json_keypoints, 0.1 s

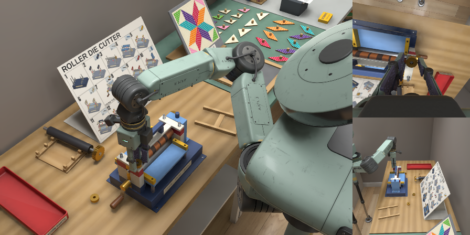R 562 82 180, 0 0 -100, -15 99 0, 33. Base. Camera 58 607 1022, 42 -60 -68, -81 -58 1
{"arm": {"points": [562.1, 82.2, 299.5, 566.0, 55.7, 179.7, 557.9, 107.6, 179.4]}, "base": [0.0, 0.0, 0.000]}

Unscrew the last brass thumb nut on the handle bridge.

{"arm": {"points": [562.4, 82.4, 299.4, 552.8, 57.3, 179.5, 571.3, 106.5, 179.3]}, "base": [-0.1, -0.1, 0.000]}
